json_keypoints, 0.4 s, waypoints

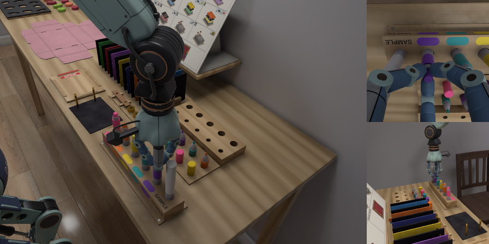R 348 -299 104, 0 0 -100, 45 89 0, 7, tips 0 -11 146, 10 5 146, -11 6 146. Base. Camera 149 -650 559, 45 62 -64, 83 -55 6
{"arm": {"points": [348.1, -299.4, 223.7, 341.6, -310.9, 103.7, 353.7, -287.2, 103.7], "thumb": [0.0, -10.7, 145.9], "index": [9.8, 5.2, 146.3], "middle": [-10.5, 5.8, 145.8]}, "base": [0.0, 0.0, 0.000]}

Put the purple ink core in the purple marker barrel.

{"arm": {"points": [348.3, -298.7, 233.7, 339.4, -315.6, 113.8, 355.9, -282.5, 113.6], "thumb": [0.0, -17.6, 146.4], "index": [15.7, 8.7, 146.9], "middle": [-15.9, 9.3, 146.4]}, "base": [-0.2, 0.2, 0.000]}
